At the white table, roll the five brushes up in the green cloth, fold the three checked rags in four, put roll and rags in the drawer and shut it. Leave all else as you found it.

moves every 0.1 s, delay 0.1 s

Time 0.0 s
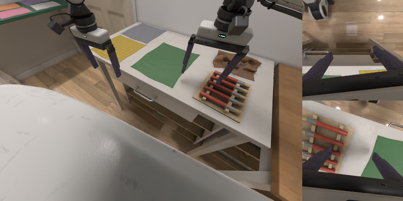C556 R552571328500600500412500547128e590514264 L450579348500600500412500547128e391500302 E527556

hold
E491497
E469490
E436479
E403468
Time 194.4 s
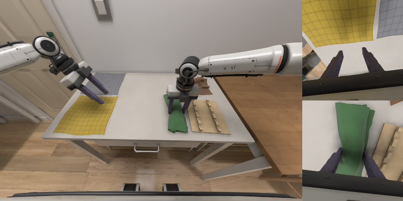C548 R536613330500600500600500497063e596520293 L442594341543590499503500600060e379533275 E500548

R500493500e499493499
R500489500
R500485500
R500482500
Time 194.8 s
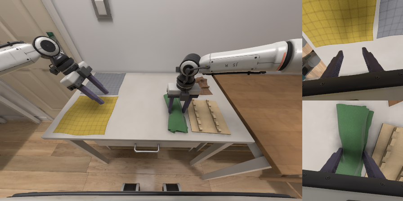C548 R536609330500600500600500497063e596517292 L442594341543590499503500600060e379533275 E500548

R500481500
R501481501
R503483502500497501500
R506486505500494501500
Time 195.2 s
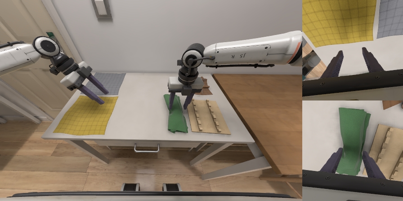C548 R536602330500600500600500497063e597515291 L442594341543590499503500600060e379533275 E500548

R511490509500490500500
R515494511499487499500
R517496513499485500500
R517496514500484500500
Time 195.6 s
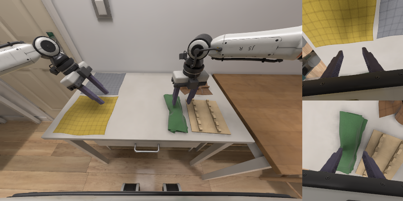C548 R542597334500600500599500514063e600515289 L442594341543590499503500600060e379533275 E500548

R517496514501484500500
R518496514500483500500
R518496514500483500500
R517496514500484500500
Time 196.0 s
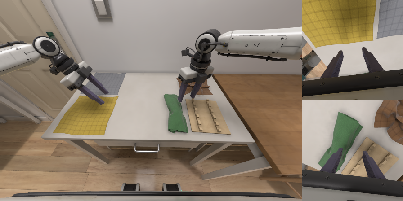C548 R549595340500600500593501536063e602516288 L442594341543590499503500600060e379533275 E500548

R517496514500484499500
R518496514501484500500
R518496514501484500500
R518496514500483500500
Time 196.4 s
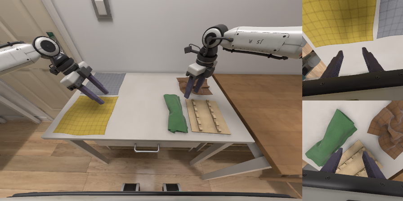C548 R556593346500600500582501558063e603517288 L442594341543590499503500600060e379533275 E500548

R517496514500483500500
R517496514500484499500
R518496514500484499500
R517496514501483500500
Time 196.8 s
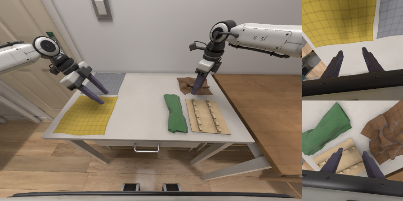C548 R564591352500600499565501576063e603519288 L442594341543590499503500600060e379533275 E500548

R518496514501483500500
R518496514500484500500
R517497514500484500500
R516497513500484500500
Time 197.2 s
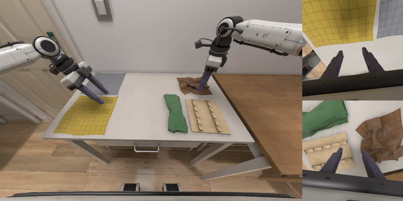C548 R572590358500600500544501590063e602520289 L442594341543590499503500600060e379533275 E500548

R515496512500486499500
R512497510501489499500
R507498506501493500500
R503499503500497500500
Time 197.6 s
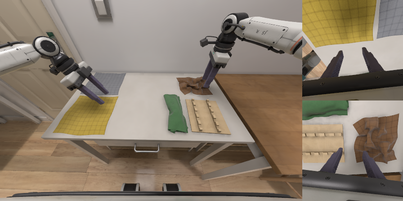C548 R579588363500600500524500597063e599521291 L442594341543590499503500600060e379533275 E500548

R501500501
hold
hold
hold
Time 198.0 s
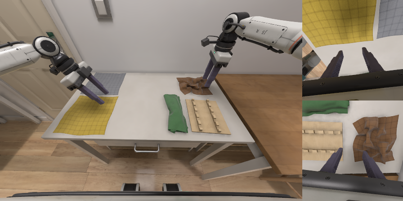C548 R580588364500600500521500598063e598521291 L442594341543590499503500600060e379533275 E500548

B503500495
B511500482
L501501501 B522499464
R502502501 B531499450
